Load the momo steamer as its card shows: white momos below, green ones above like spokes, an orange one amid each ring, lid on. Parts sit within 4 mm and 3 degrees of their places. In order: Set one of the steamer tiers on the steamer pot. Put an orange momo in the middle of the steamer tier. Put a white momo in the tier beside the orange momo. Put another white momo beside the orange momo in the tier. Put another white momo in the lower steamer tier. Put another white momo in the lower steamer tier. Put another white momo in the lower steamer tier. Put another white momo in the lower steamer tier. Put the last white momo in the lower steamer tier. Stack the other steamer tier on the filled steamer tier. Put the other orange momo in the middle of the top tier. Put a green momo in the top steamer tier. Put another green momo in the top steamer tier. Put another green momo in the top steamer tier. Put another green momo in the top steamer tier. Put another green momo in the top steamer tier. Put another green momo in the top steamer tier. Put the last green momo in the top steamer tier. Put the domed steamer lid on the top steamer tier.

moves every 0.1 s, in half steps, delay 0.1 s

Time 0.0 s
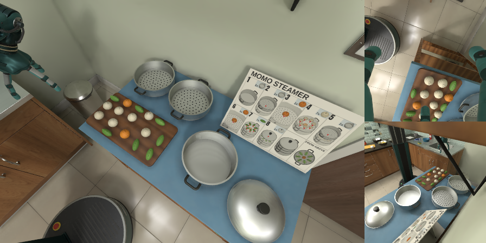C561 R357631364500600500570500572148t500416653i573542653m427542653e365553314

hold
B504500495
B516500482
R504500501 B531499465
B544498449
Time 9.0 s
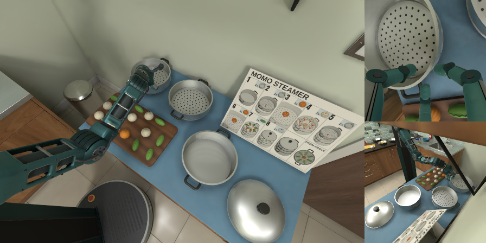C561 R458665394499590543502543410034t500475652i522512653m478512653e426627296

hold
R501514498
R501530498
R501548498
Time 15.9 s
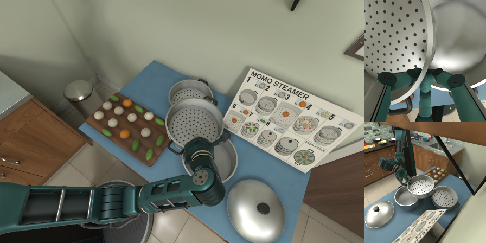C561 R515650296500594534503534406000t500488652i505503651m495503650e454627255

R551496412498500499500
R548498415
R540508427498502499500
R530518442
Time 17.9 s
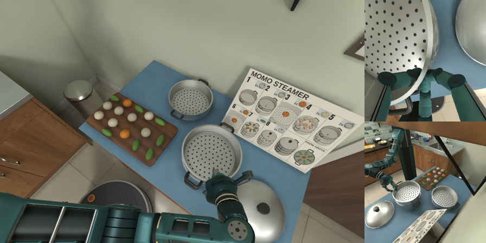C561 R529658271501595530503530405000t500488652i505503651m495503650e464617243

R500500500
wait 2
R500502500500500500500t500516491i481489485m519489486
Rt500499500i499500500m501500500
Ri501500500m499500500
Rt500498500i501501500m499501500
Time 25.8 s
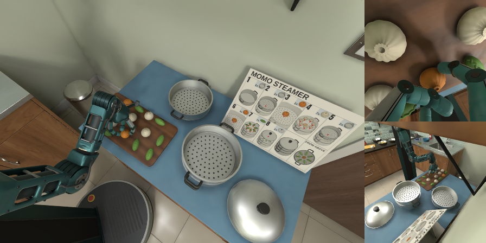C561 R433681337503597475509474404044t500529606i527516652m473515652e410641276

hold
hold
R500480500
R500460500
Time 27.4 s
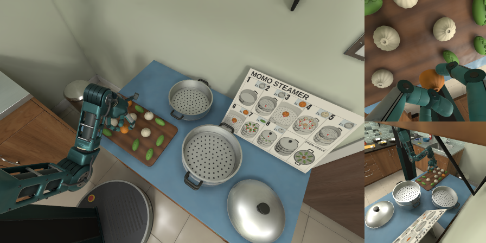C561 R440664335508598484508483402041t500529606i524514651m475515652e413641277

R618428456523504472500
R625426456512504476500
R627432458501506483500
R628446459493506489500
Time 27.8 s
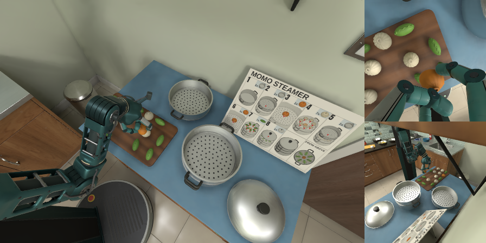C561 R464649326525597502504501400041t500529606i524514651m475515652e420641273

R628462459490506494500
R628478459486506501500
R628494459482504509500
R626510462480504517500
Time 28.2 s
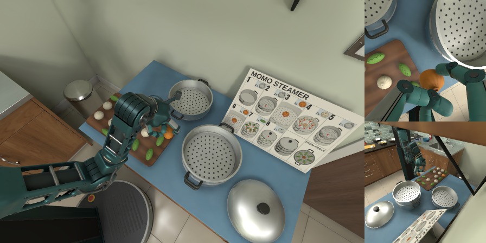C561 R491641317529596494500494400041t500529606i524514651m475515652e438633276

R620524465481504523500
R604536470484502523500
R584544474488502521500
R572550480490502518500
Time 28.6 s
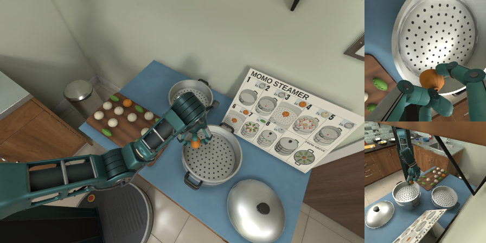C561 R515645309513597481499480402041t500529606i524514651m475515652e456618277

R558554484493502515500
R544560488495500512500
R526556493498500506500
R510544498499500502500
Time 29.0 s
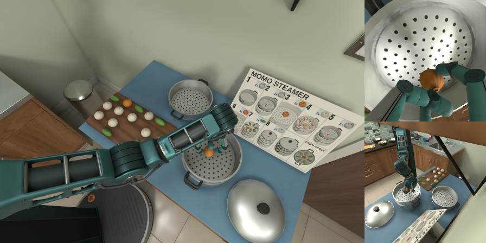C561 R528656305501597474501474403041t500529606i524514651m475515652e467605277

R499530502
R497518503
R497510503
hold
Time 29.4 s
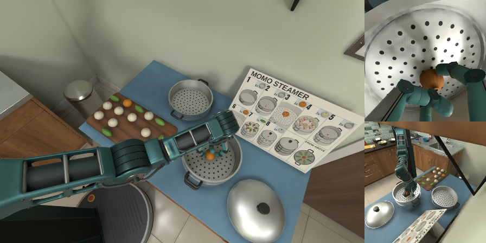C561 R529663305500596474501474404041t500529606i524514651m475515652e468603277

hold
hold
R500500500i506504500m493504500
Ri512507499m488507499
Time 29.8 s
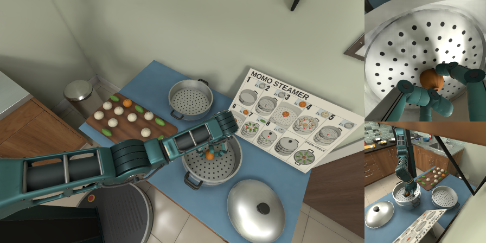C561 R529664305500597474501474403041t500529606i524514651m475515652e468604277

Ri511506499
Ri513507499m489506499
Ri504503501m497502500
Ri500500502m501499501
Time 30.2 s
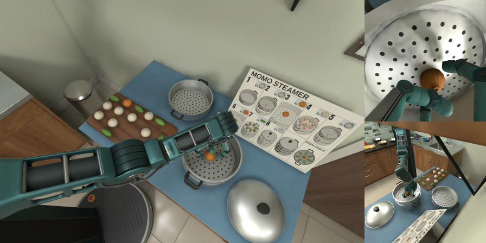C561 R529664305500597474501474403058t500529606i535520650m463521651e468603277

hold
hold
hold
hold
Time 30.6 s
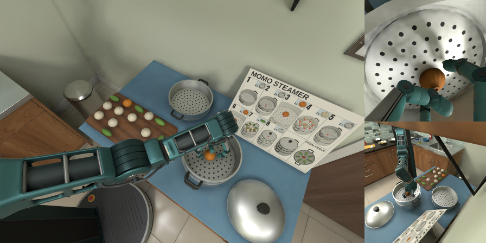C561 R529664305500597474501474403058t500529606i536521652m464521652e468603277

R500490500
R500476500
R497454500
R489436504503500500500
R467428514507500498500
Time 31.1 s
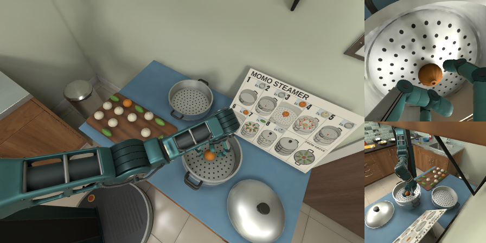C561 R529659305500597474501474403057t500529606i536521652m464521652e468604277

R442432522509498495500
R413448532515498492500
R392466542521496491500
R378482546525496492500
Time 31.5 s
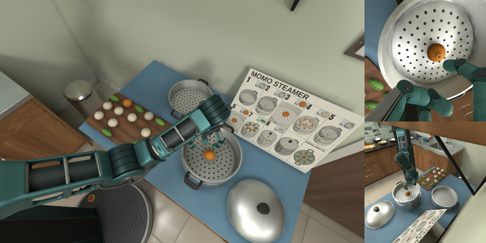C561 R518645310505598482501482402057t500529606i536521652m464521652e461613277

R374492548525496492500
R372498549523496498500
R371502551520496504500
R373510552518496510500
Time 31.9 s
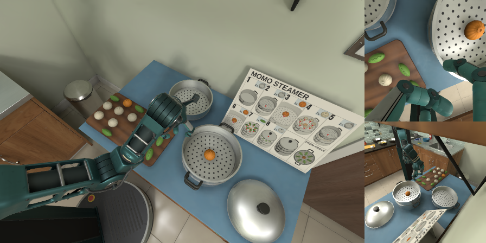C561 R493642320512599499504499400057t500529606i536521652m464521652e445628276

R373520552517496511500
R374534554515496510500
R375546552515496510500
R375556549515496510500
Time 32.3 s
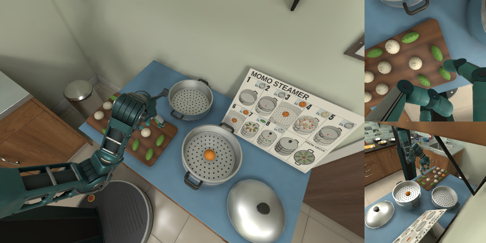C561 R466646331506599512506511401057t500529606i536521652m464521652e429637275

R375560549515496507500
R374562551515496507500
R377560551516496506500
R386554545515496504500
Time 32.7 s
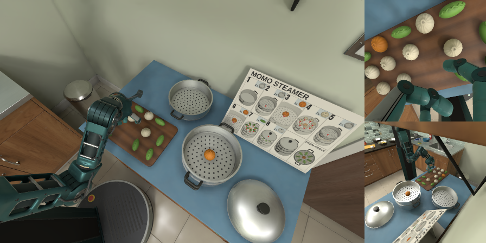C561 R440658342500598521508521403057t500529606i536521652m464521652e412644267

R400548539513498503500
R429536529509498502500
R455524520506498502500
R478512510504500501500
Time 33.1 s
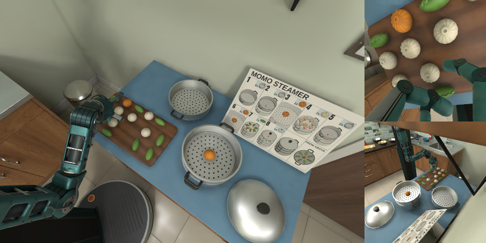C561 R419668350498596529509529405057t500529606i535520652m464521652e403646260

hold
hold
hold
R502524501
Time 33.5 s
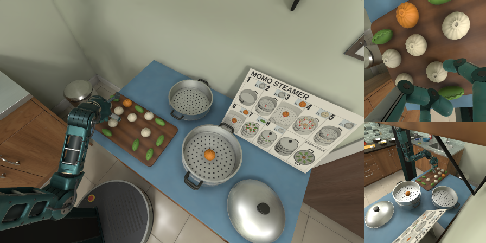C561 R416669351497595531509531405057t500529606i535520652m464521652e402646258

R500546500
R500548500
R500532500
R500516500
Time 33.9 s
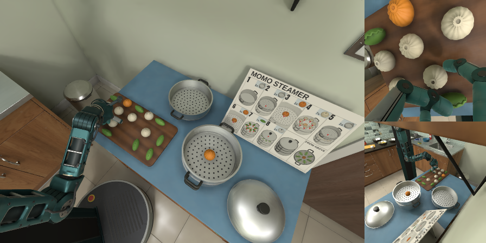C561 R416676351497595531509531405057t500529606i535520652m464521652e402646256

hold
hold
hold
Ri491495500m509495500
hold
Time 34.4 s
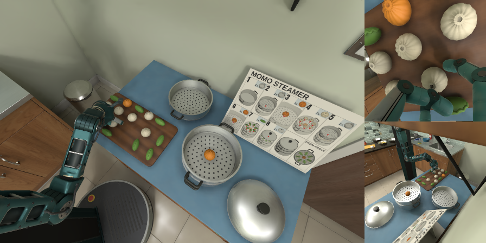C561 R416678351497595531509531405057t500529606i535520652m464521652e401646256

hold
hold
Ri495497500m505497500
Ri494496500m507496499
Ri492496500m509495499
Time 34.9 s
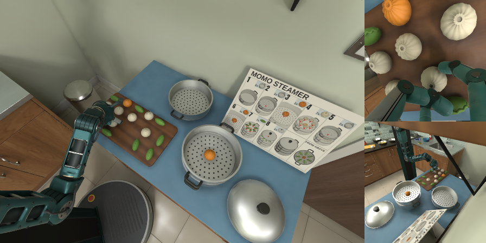C561 R416678351497595531509531405047t500529606i528516653m471517653e401646256

Ri491495499m510494498
Ri491495497m510494497
Ri491495496m510494496
hold
hold
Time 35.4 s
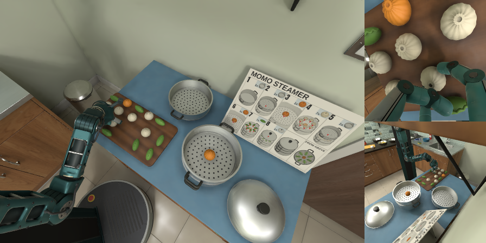C561 R416678351497595531509531405043t500529606i527515653m474515653e401646256

R500480500
R500460500
R500440500
R500438500
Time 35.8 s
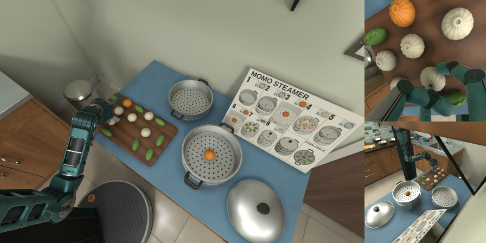C561 R416673351497595531509531405042t500529606i526515653m475515652e402646257

R500458500
hold
R500498500
hold
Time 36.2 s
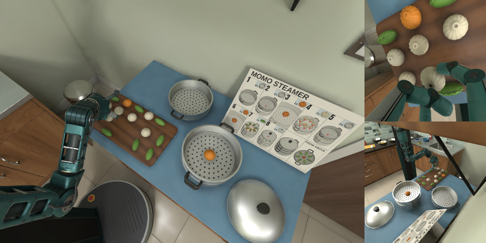C561 R416666351497595531509531405041t500529606i526515652m475514652e403646260

R503498500
R514494496
R529486490
R559472482
R586458473
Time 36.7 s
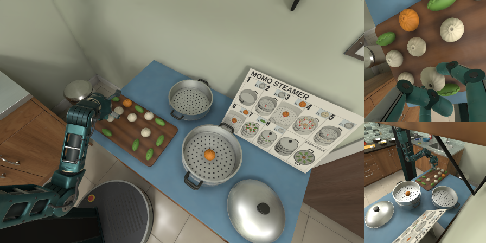C561 R419664350497595531509531405041t500529606i526515652m475514652e403646261

R609448466
R623442462
R630440460
R631442459
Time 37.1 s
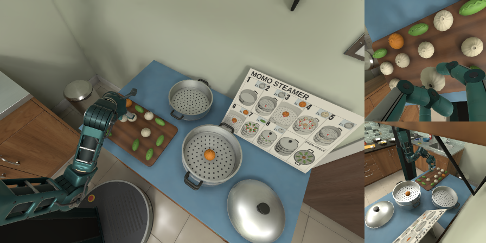C561 R440654344497595531509532406041t500529606i525515652m476514652e412644266

R631448459
R628456459497498500500
R628470459
R628484459
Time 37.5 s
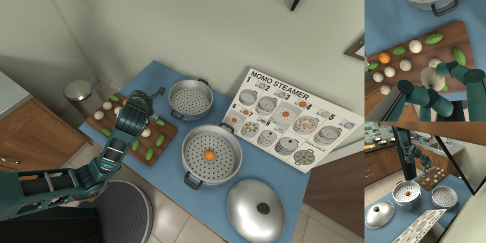C561 R467643335496595531510531405041t500529606i525515652m476514652e431637272

R628494459
R630496460501500498500
R627500461
R624500461
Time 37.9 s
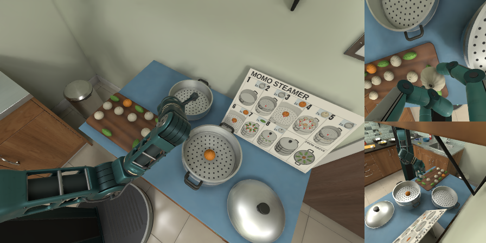C561 R494641327496595531510531405041t500529606i525515652m476514652e448628270

R606500467
R583500473
R550508484
R525518495
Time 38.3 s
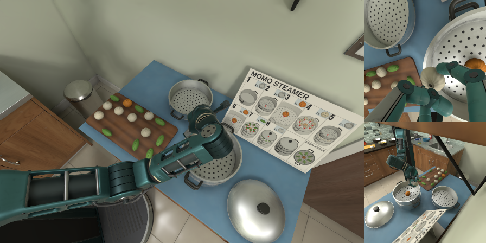C561 R517641320496595531510531406041t500529606i525515652m476514652e462616268

R508538499
R503554500
R500562500
R500560500
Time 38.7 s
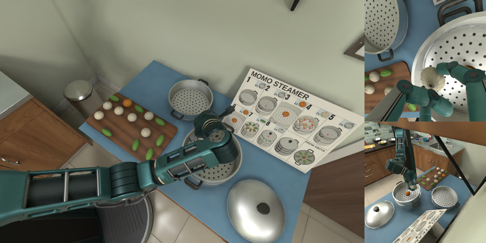C561 R520648319496595531510531406041t500529606i525515652m476514652e463616267

R500548500
R498538499
R498526499
R500516500
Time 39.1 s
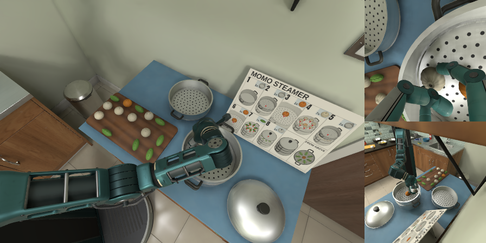C561 R520659319496595531510531406041t500529606i525515652m476514652e461618266

R500506500
hold
hold
hold
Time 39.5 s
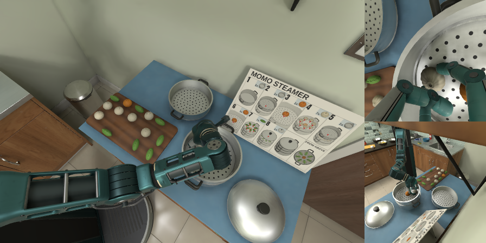C561 R520661319497595531510531405041t500529606i525515652m476514652e461618266

Ri513507500m488507500
Rm488507499
Ri512507499
Ri506503500m492504500
